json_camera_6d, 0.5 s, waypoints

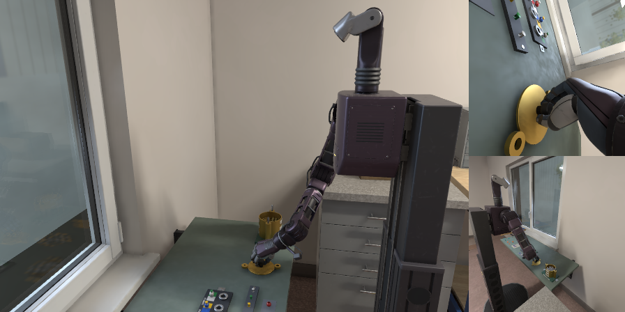R 101 403 1291, -15 76 64, -97 -1 -22, 16, tips 12 25 104, 18 53 106, 3 54 106, -11 47 103, -23 49 91. Base. Camera 776, -2 -96 -28
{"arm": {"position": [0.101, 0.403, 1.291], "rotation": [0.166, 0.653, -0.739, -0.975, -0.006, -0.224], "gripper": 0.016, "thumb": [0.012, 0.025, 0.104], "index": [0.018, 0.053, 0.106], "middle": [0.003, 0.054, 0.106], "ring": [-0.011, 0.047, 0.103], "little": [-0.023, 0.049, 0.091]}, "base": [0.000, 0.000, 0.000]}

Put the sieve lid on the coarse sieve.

{"arm": {"position": [0.103, 0.319, 1.287], "rotation": [0.394, 0.642, -0.658, -0.883, 0.067, -0.464], "gripper": 0.001, "thumb": [0.012, 0.033, 0.102], "index": [0.017, 0.049, 0.104], "middle": [0.004, 0.051, 0.105], "ring": [-0.011, 0.048, 0.103], "little": [-0.023, 0.049, 0.091]}, "base": [0.000, 0.000, 0.000]}
